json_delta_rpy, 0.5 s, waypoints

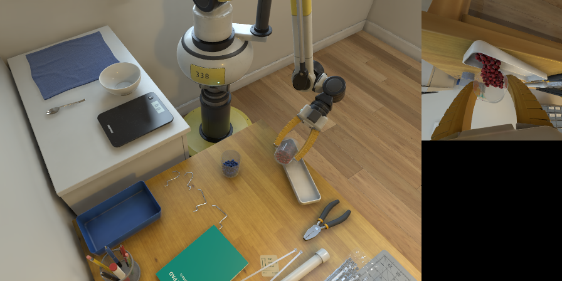R 489 338 53, 72 -48 -50, 41 88 -25, 60. Camera 1105 232 868, -60 -14 -79, -21 98 -2

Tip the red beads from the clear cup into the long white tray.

{"arm": {"position": {"x": 27.7, "y": 13.9, "z": 0.5}, "rotation": {"roll": -1.8, "pitch": -3.5, "yaw": -0.1}, "grip": 0.46}}
